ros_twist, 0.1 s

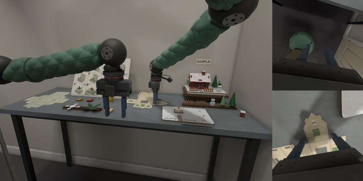R 849 -364 25, 0 -1 -100, -100 0 0, 94. L 417 -250 113, 0 0 -100, 1 -100 0, 50. Base. Camera -32 -415 334, 94 19 -28, 20 -98 0

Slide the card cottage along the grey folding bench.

right_twist: {linear: {x: -0.002, y: 0.002, z: -0.037}, angular: {x: 0.00, y: 0.00, z: 0.00}}
right_gripper: {position: 0.094}
left_twist: {linear: {x: 0.000, y: 0.000, z: 0.000}, angular: {x: 0.00, y: 0.00, z: 0.00}}
left_gripper: {position: 0.050}
cmd_vel: {linear: {x: 0.000, y: 0.000}, angular: {z: 0.00}}
